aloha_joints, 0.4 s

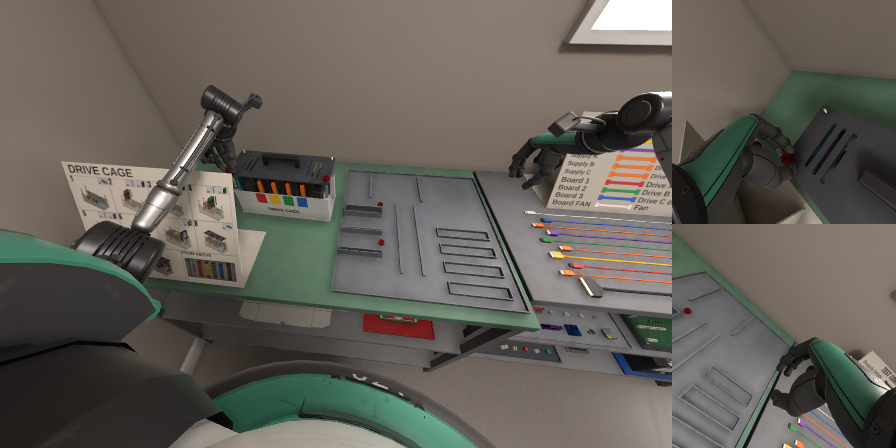R joints 51 38 -28 83 49 -79 3, 610 -274 235, 0 -1 -100, 96 27 -1, 28, tips 15 25 124, 24 68 125, 7 68 125, -10 40 66, -21 39 60. L joints 35 40 -13 88 6 -105 71, 518 477 182, 0 1 -100, -26 -97 -1, 13, tips 15 -30 124, 24 -55 125, 6 -59 126, -10 -40 66, -21 -39 60. Torso joints 367. Base. Head 17 49. Camera 87 22 571, 61 19 -77, 28 -96 -1
[0.607, 0.704, -0.222, 1.530, 0.102, -1.828, 1.237, 0.13, 0.015, -0.030, 0.124, 0.024, -0.055, 0.125, 0.006, -0.059, 0.126, -0.010, -0.040, 0.066, -0.021, -0.039, 0.060, 0.899, 0.661, -0.484, 1.445, 0.857, -1.373, 0.045, 0.29, 0.015, 0.025, 0.124, 0.024, 0.068, 0.125, 0.007, 0.068, 0.125, -0.010, 0.040, 0.066, -0.021, 0.039, 0.060, 0.367, 0.000, 0.000, 0.000, 0.288, 0.849]

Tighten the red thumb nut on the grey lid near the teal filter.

[0.347, 0.939, -0.049, 1.657, 0.672, -1.329, 0.456, 0.00, 0.016, -0.041, 0.122, 0.023, -0.051, 0.124, 0.006, -0.052, 0.123, -0.010, -0.040, 0.064, -0.021, -0.039, 0.057, 0.897, 0.661, -0.484, 1.441, 0.857, -1.370, 0.043, 0.29, 0.015, 0.025, 0.124, 0.024, 0.067, 0.125, 0.007, 0.068, 0.126, -0.010, 0.040, 0.066, -0.021, 0.039, 0.059, 0.368, 0.000, 0.000, 0.000, 0.287, 0.847]
